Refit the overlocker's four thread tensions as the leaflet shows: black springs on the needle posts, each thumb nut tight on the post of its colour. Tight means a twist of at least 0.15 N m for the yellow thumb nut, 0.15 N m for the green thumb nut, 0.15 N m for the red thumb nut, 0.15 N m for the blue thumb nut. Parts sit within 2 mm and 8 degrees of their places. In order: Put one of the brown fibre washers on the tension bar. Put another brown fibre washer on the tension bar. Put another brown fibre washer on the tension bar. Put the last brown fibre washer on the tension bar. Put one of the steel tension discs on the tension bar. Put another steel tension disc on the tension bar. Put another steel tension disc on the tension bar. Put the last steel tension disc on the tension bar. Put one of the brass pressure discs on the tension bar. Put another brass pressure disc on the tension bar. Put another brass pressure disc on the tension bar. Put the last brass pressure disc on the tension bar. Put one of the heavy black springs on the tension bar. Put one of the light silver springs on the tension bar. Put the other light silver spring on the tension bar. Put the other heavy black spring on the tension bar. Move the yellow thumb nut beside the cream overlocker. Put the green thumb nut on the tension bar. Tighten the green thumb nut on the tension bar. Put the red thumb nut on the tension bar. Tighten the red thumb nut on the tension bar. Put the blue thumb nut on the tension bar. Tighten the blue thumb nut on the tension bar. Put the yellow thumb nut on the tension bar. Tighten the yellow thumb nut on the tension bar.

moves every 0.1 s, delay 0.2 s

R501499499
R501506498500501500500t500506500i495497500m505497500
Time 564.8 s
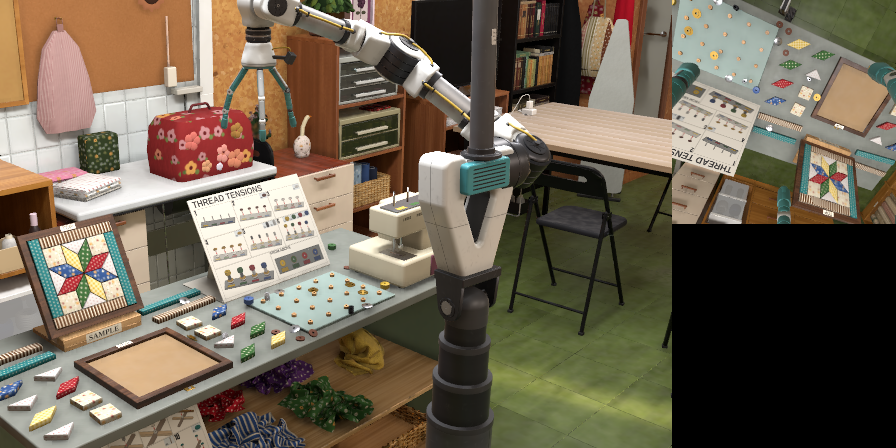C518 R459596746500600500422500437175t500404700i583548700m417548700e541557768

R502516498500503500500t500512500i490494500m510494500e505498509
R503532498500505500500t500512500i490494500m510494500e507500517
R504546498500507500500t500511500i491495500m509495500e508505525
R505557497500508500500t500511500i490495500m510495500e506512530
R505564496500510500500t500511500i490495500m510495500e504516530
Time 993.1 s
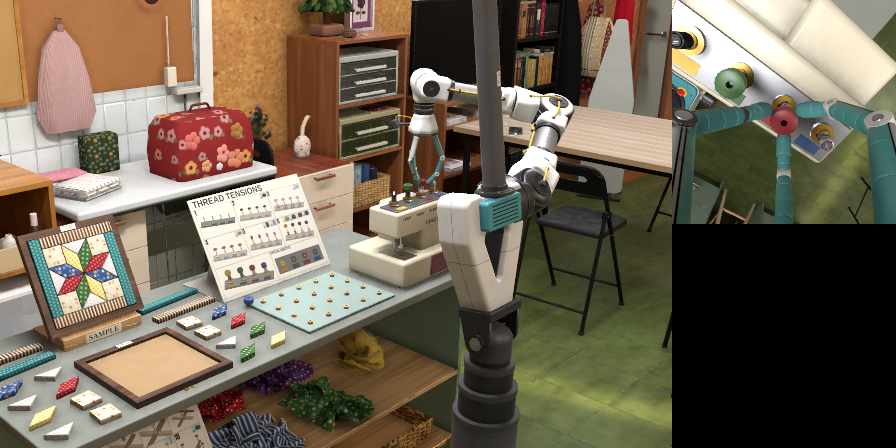C518 R567658854501600500542500591029t500479699i518511699m482511700e654604836

R500499498500427500500t500499500i501500500e501508503
R500499498500427500500
R500498498500428500500
R500499498500428500500e500506502
R500499499500428500500i501501501
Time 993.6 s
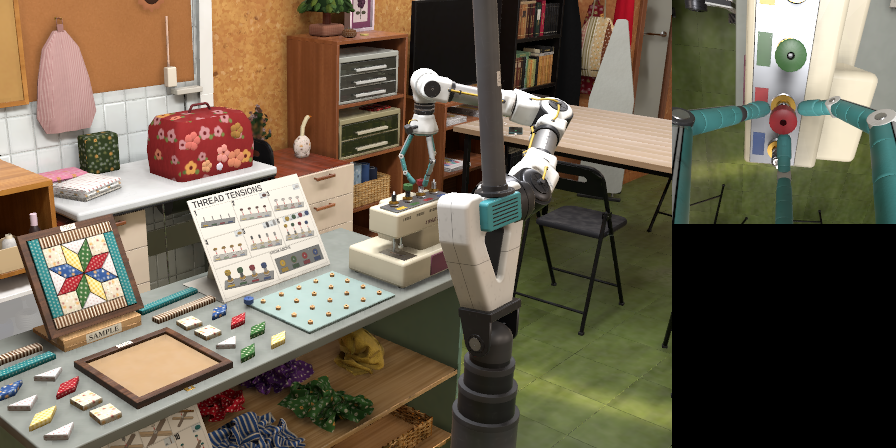C518 R567658854500600500444500583033t500477699i520511699m480512700e654606837

R500498499500427500500
R500498498500427500500
R500499498500427499500e499508503
R500499499500428499500
R500498499500428500500e500503501
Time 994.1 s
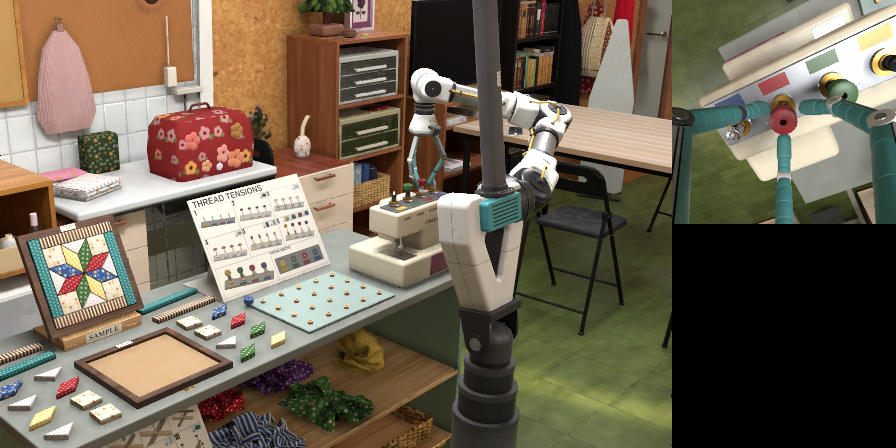C518 R567658854500600500400500504034t500477699i521512700m480512700e654609838

R500498499500427500500
R500499498500427500500
R500499498500427500500
R500499498500428500500e500507502
R500498498500428500500
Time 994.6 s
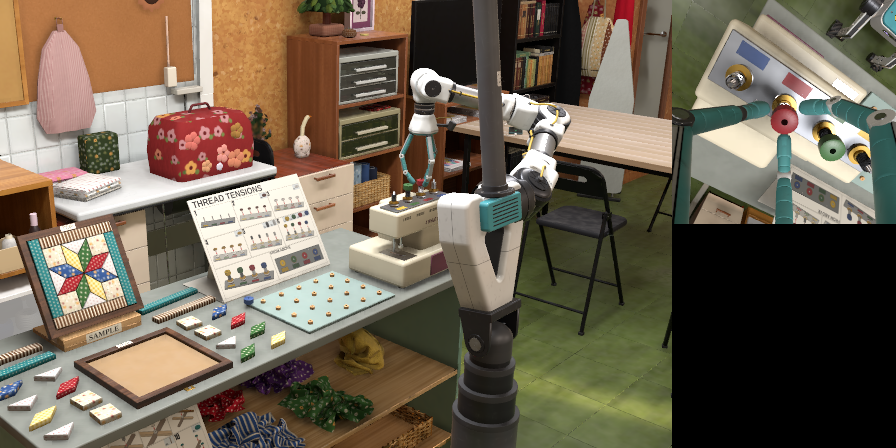C518 R567658854500600500445500417034t500477699i521512700m480512700e654610838

R500498498500427500500
R500499498500427500500e501505501
R500499499500427500500
R500499498500428500500
R500498498500427500500
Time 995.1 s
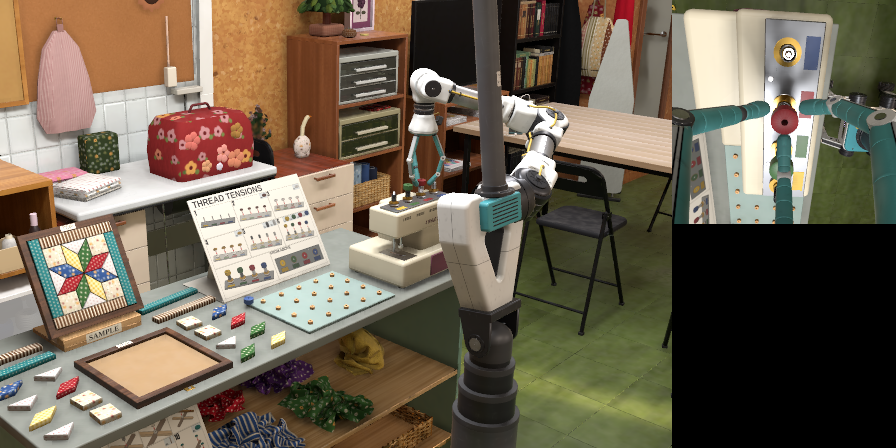C518 R567658854500600500543500410034t500477699i521512700m480512700e653613839

R500499498500431500500e501505501
R500499499500450500500
hold
R500498498
hold
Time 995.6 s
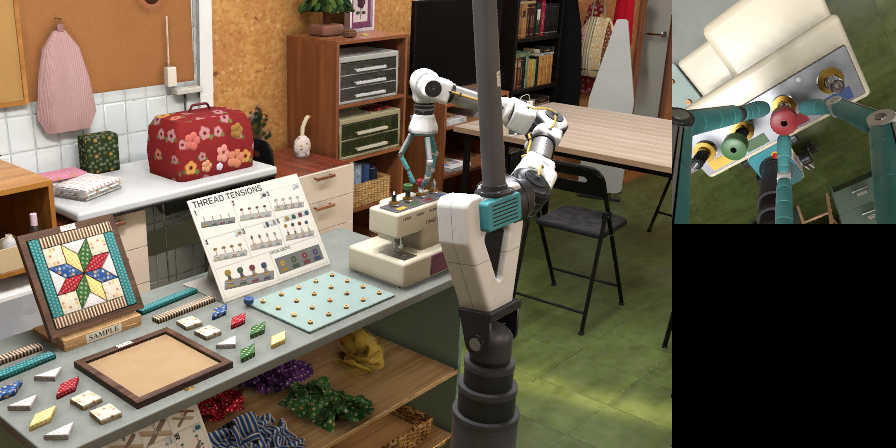C518 R567658854501600500598499479034t500477699i521512700m480512700e652614840

hold
Rt500501501i497498500m503498500
Rt500504501i495497500m505497500
Rt500504500i495497499
Rt500506500i495497500m505497500
Rt500506500i495497500m501499500
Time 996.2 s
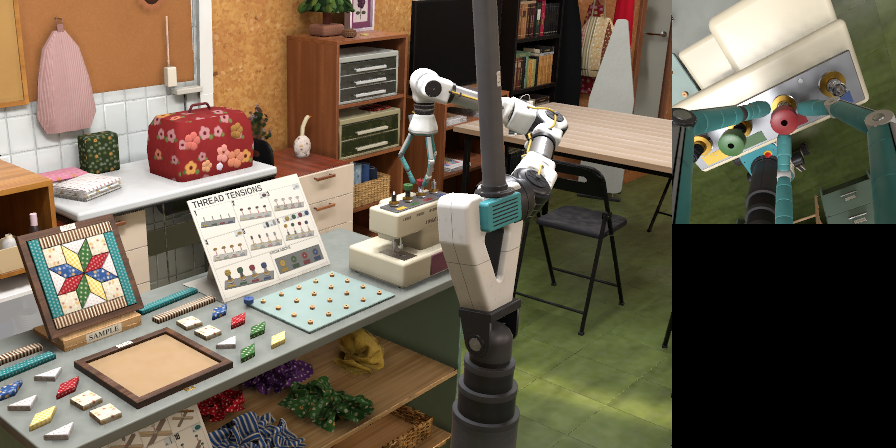C518 R567658854501600500599499483029t500479700i518510700m483510700e652614840

R500498499500504500500t500501500i499499500m502499499
R500498498500524500500t500505498i492496497m509495497
R500499498500546500500t500509496i487493494m515491494
R500499498501563500500e503497498
R500498498501570500500t500509497i487494495m513491495
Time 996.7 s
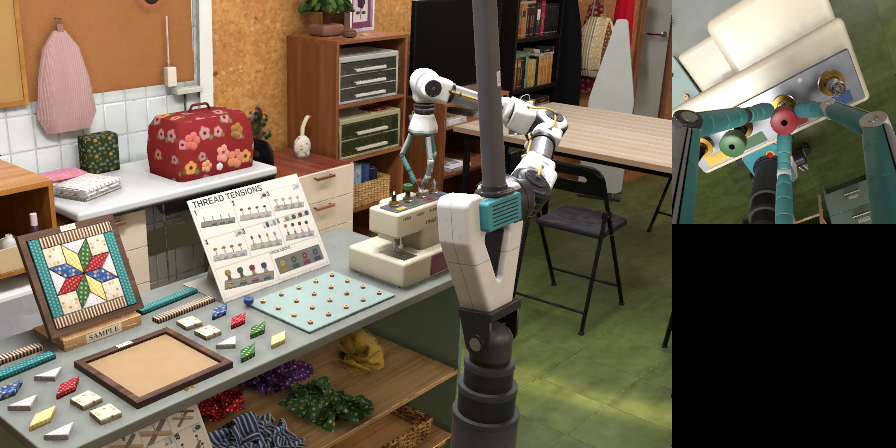C518 R567657854501600500597499477023t500482700i516509700m484510700e652614840

R500498498501572500500
R500498499500572500500t500510497i485493495m514490495
R500498499500572500500t500512496i483492494m516489494e503497498
R500498498500573500500t500513496i481491493m518488493
R500498498501573500500
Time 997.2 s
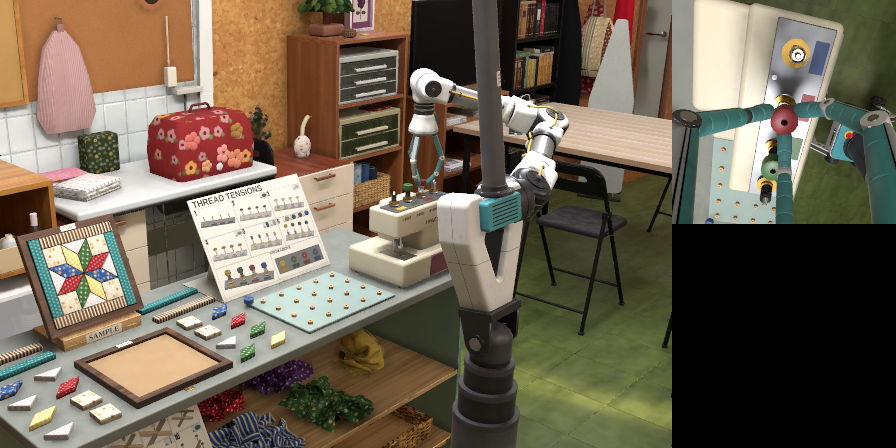C518 R567658854500600500538500407021t500483699i515508699m486509700e653613839

R500498498501573500500e503497498
R500498498500572500500
R500498498500573500500e503494497
R500498498500573500500
R500498498500573500500
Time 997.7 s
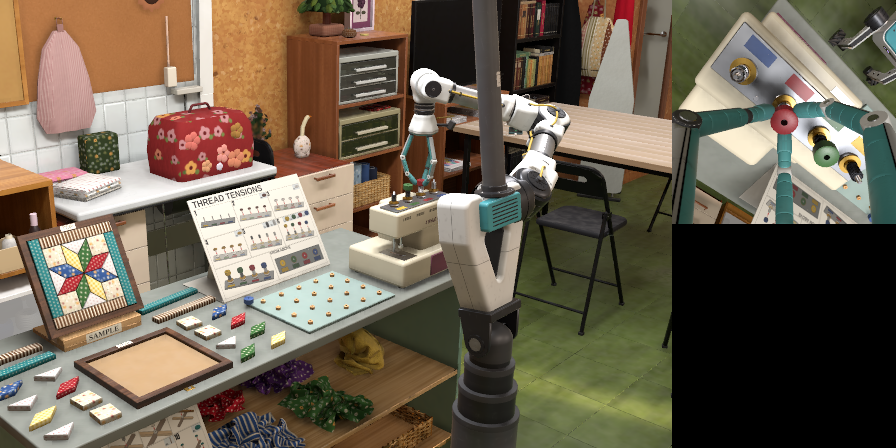C518 R567658854500600500432500426021t500483699i515508699m486509700e654610838

R500498498500572500500e502496498
R500498499500572500500
R500498498500573500500
R500498498501573500500e502496498
R500498498501573500500
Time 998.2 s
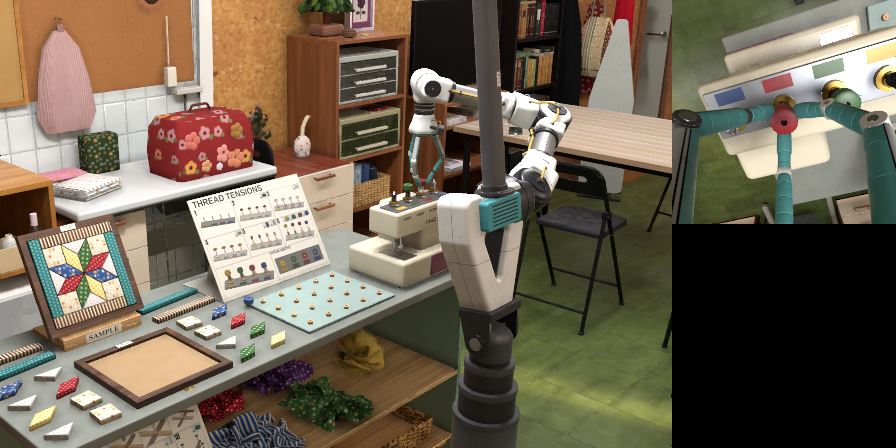C518 R567658854500600500402500520021t500483699i515508699m486509700e654608838

R500498498500573500500e502494497
R500498499500573500500
R500498499500573500500
R500498499500572500500i481492493m517488493e503495497
R500498498501572500500
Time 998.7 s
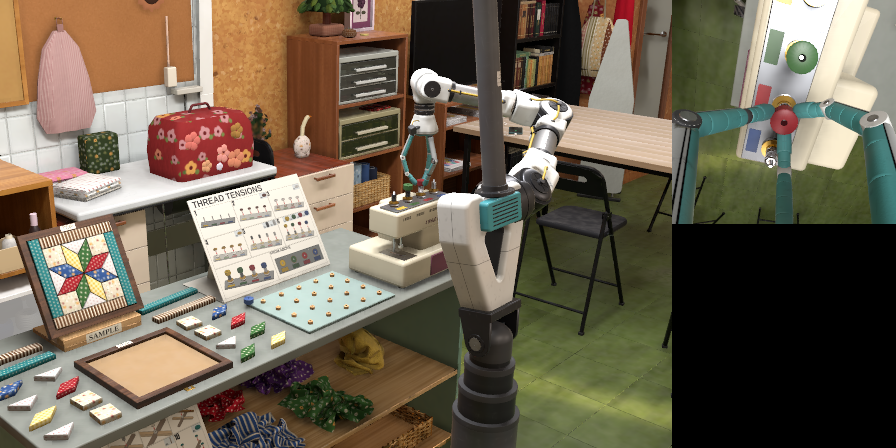C518 R567658854500600500458500591021t500483699i515508699m486509700e654606837

R500498498501572500500
R500499498501573500500e502495497
R500499499500573500500
R500498499500569500500
R500498499500550500500
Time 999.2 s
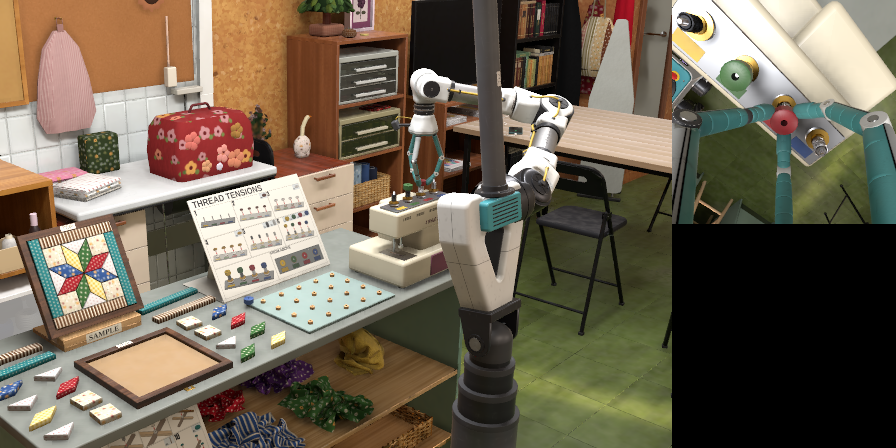C518 R567658854501600500564500577021t500483699i515508699m485508700e655603835

hold
hold
hold
hold
Ri482491493m518490493
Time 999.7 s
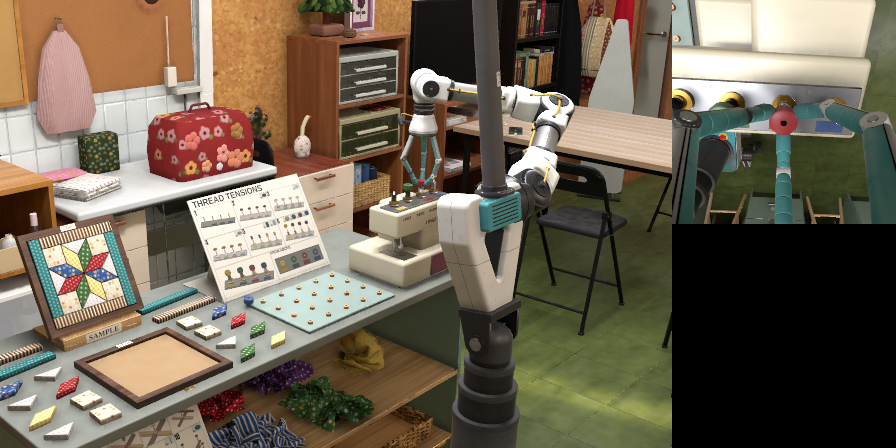C518 R567658854500600500594500533021t500483699i514509699m485508700e655602835

Rt500507498i491496497m509495497
Rt500499500i500500501m500499500
R500498498500487500500i501500500m499500500e503500499
R500499498500465500500t500498500i501501500m499501500
R500499498500445500500t500498500i502501499m499501500
R500499498500433500500t500498500m498502500e501508503
R500499499500429500500t500496500i504502500m496503500
R500499498500428500500t500497500m497502499
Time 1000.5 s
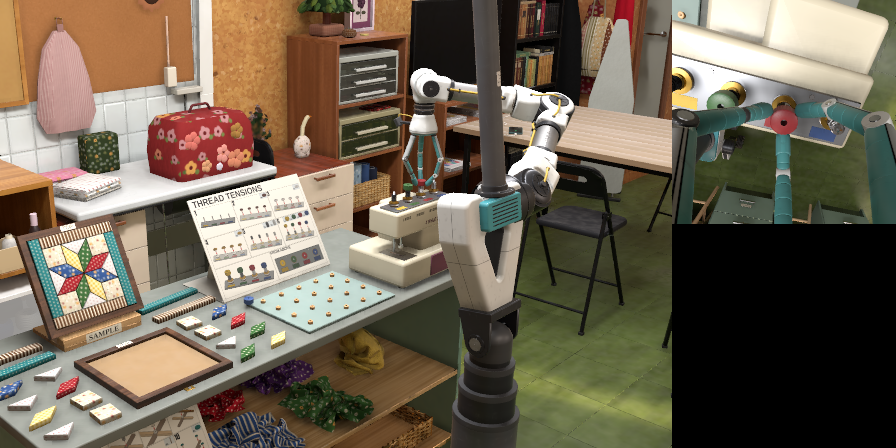C518 R567658854500600500580500559026t500480699i516510700m483509700e655602835

R500499498500427500500e501509503
R500499499500427500500i501500500
R500498499500427500500
R500498498500428500500e500508503
R500498498500428500500
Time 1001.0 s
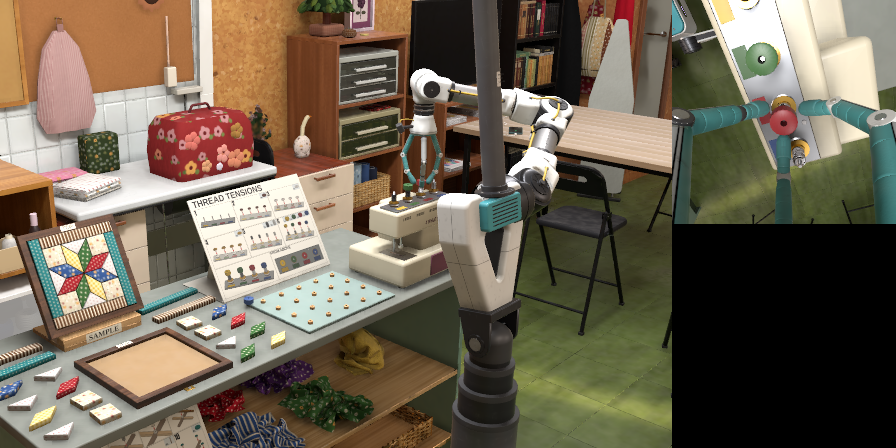C518 R567658854500600500481500598034t500477699i520512700m479511699e654606837

R500498498500428500500
R500499498500427500500e500506502
R500499499500427500500
R500499499500427500500
R500498498500428500500
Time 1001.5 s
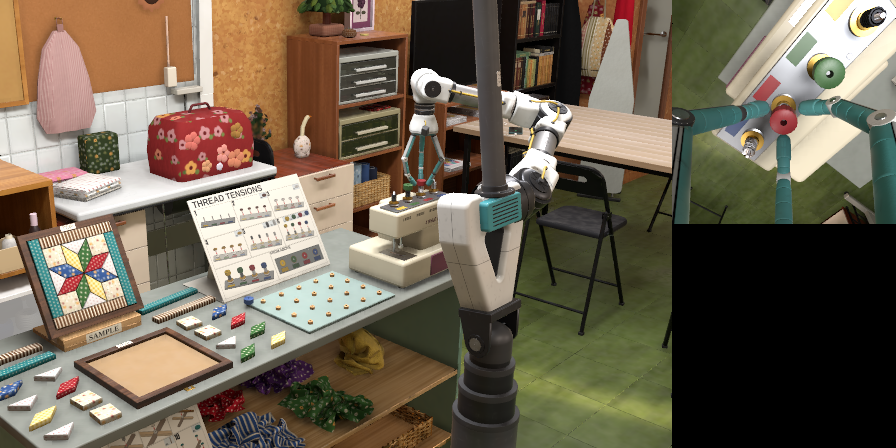C518 R567658854500600500410500544034t500477699i520512700m479512699e654608838

R500498499500428500500e500506502
R500499498500428499500
R500498498500428500500
R500499498500427500500e500506502
R500499499500427500500
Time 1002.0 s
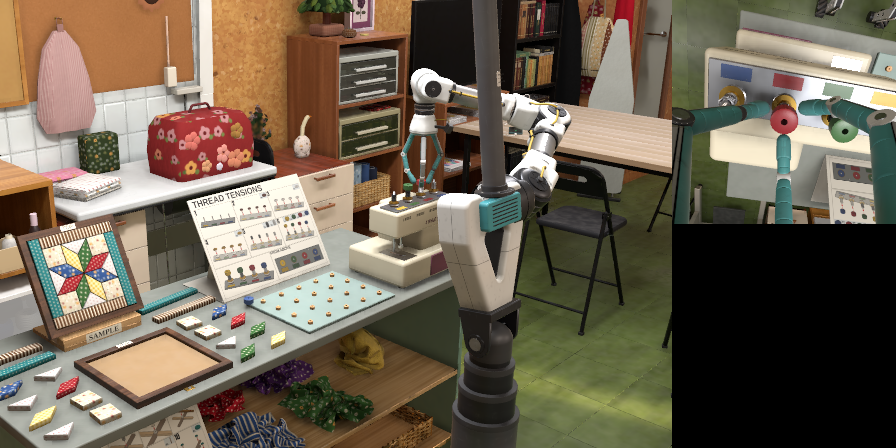C518 R567658854500600500422500438034t500477699i520512700m479512699e653610839

R500499499500427500500
R500499498501428500500e501505501
R500499498500428500500
R500498498500428500500
R500498498500427500500
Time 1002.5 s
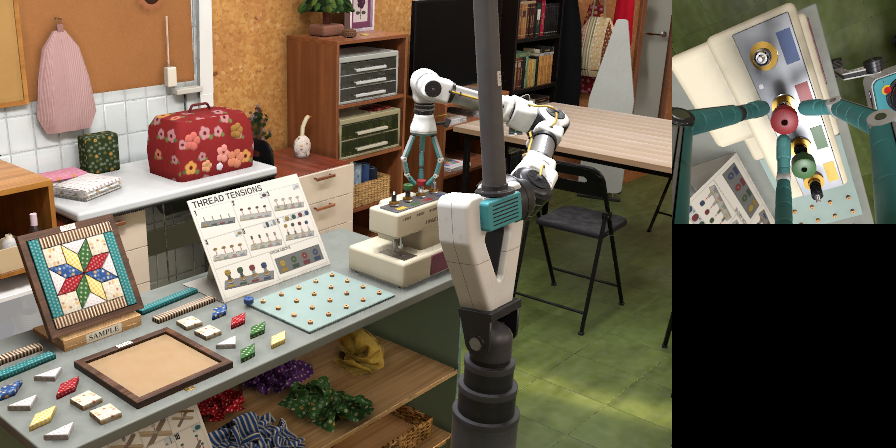C518 R567658854500600500513500401034t500477699i520512700m479512699e653612839

R500498498500427500500e501505501
R500499498500427500500
R500498498500440500500
R500499498500462500500
R500499499
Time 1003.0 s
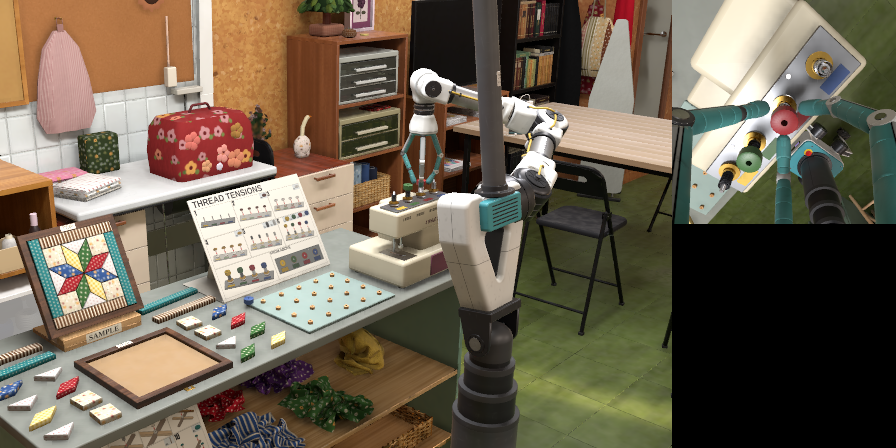C518 R567658854500600500592500460034t500477699i520512700m479512699e652614840

hold
hold
hold
Rt500502500i497499500m502499500
Rt500505500i495497500m504498500
hold
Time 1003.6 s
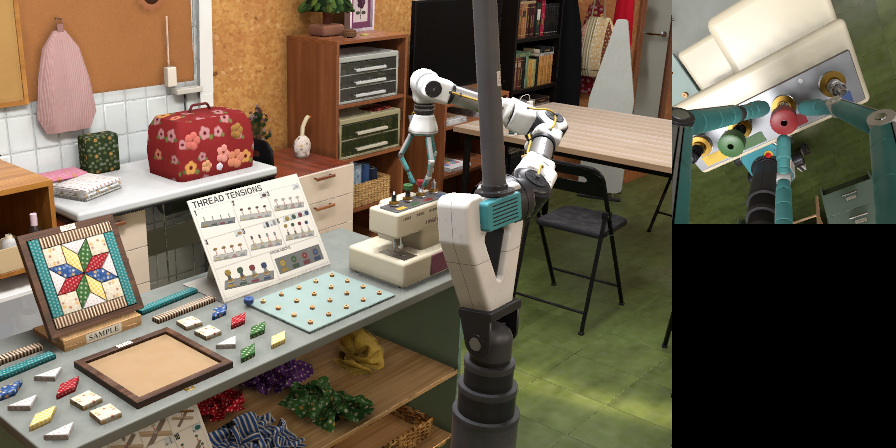C518 R567658854500600500598500482034t500477699i520511700m480511699e652614840

Rt500504500i496497500m504498500
Rt500505500i495497500m504498500
R500498498500505500500t500500501i499500500m504498500
R500498498500524500500t500503499i495497498m503498499
R500498498500546500500t500508496i489493495m509495496e504498498
R500499499501562500500t500513495i483491493m514491494
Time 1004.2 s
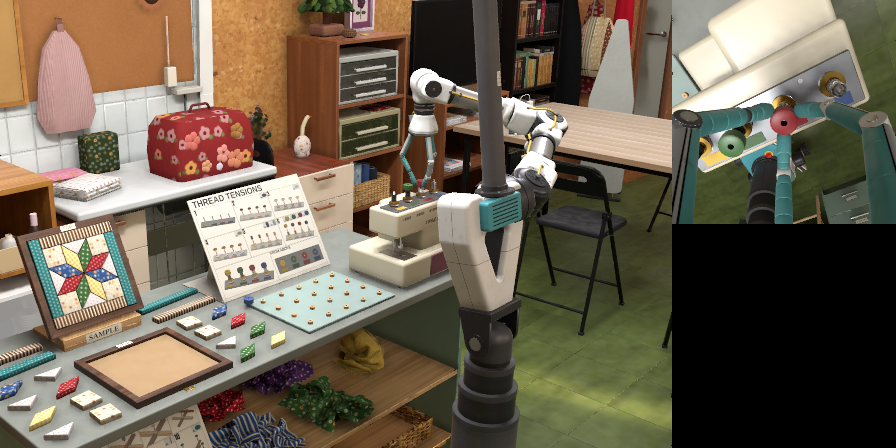C518 R567658854500600500598499480024t500482700i516509700m484509700e652614840

R500498498501569500500t500509497i486494495m511493496
R500498498501572500500e503497498
R500498498500573500500
R500498498500573500500t500510497i485492495m512491495
R500498498500572500500t500511497i484491494m514490495e502495498
